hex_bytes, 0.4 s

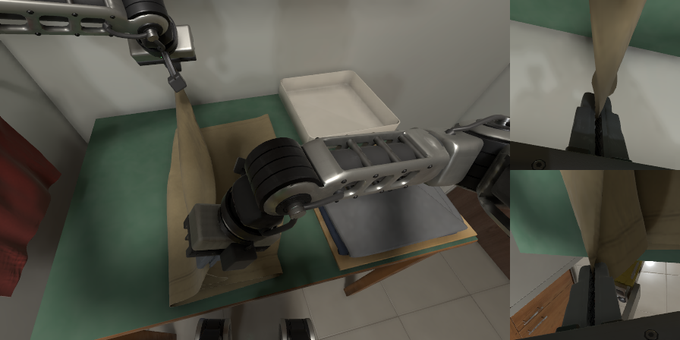R -75 363 104, -49 86 -13, 83 50 23, 3. L -186 271 511, -13 75 65, -98 0 -19, 3. Base. Head 0 53. Camera 1274, 0 79 61, 100 0 0

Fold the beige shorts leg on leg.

7F892D8458897F6809FFE8D069B9098787EA886FBB800800800800800
